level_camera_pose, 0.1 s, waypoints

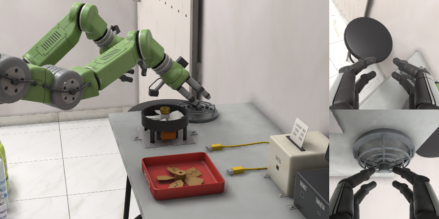R 101 554 1535, 67 71 24, -34 0 94, 37, tips 18 -27 147, 18 27 147, -18 27 147, -18 -26 146. L -88 507 1644, 57 75 34, 81 -47 -34, 37, tips 18 26 147, 18 -27 147, -18 -26 147, -18 26 146. Base. Camera 609, 0 36 93, 100 0 0
R525639634567571524466500594037t500500500i500500500m500500500r500500500 L478627661557575534581453466037t500500500i500500500m500500500r500500500 B500500500

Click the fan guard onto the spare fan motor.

R525638634566571524466500594016t500512500i500488500m500488500r500511500 Lm500501500
